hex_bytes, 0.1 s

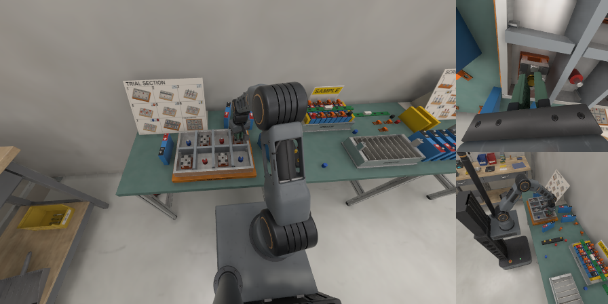R 57 625 539, -1 100 0, -90 0 -43, 12. Base. Head -5 56. Camera 718, 0 83 56, 100 0 0

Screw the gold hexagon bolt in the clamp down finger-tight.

7FD7FB8028008017F4C48800800800800800
